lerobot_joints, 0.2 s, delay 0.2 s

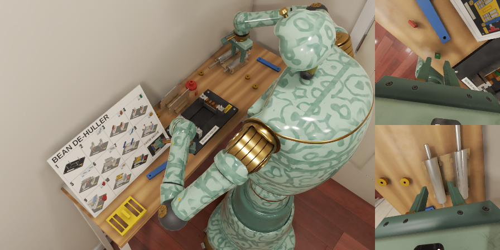R joints 61 56 -77 89 99 -90 -21, 458 -358 63, -1 -1 -100, 99 -16 0, 47. L joints 21 46 -47 127 86 -122 133, 299 217 57, 0 -1 -100, 53 -85 1, 29. Torso joints 434. Base. Camera -138 708 1286, 36 -42 -83, -76 -65 0
{"right_j1.pos": 60.9, "right_j2.pos": 55.9, "right_j3.pos": -77.4, "right_j4.pos": 88.8, "right_j5.pos": 98.7, "right_j6.pos": -90.4, "right_j7.pos": -21.0, "right_grip.pos": 43, "left_j1.pos": 20.9, "left_j2.pos": 46.3, "left_j3.pos": -47.3, "left_j4.pos": 127.3, "left_j5.pos": 86.5, "left_j6.pos": -122.2, "left_j7.pos": 132.8, "left_grip.pos": 27, "t1.pos": 433.8, "forward.pos": 0.0, "left.pos": 0.0, "turn_left.pos": 0.0}

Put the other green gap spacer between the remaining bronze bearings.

{"right_j1.pos": 60.9, "right_j2.pos": 55.9, "right_j3.pos": -77.4, "right_j4.pos": 88.8, "right_j5.pos": 98.7, "right_j6.pos": -90.3, "right_j7.pos": -21.0, "right_grip.pos": 43, "left_j1.pos": 20.4, "left_j2.pos": 46.4, "left_j3.pos": -47.0, "left_j4.pos": 126.6, "left_j5.pos": 85.8, "left_j6.pos": -121.2, "left_j7.pos": 132.0, "left_grip.pos": 27, "t1.pos": 433.8, "forward.pos": 0.2, "left.pos": 0.1, "turn_left.pos": 0.0}
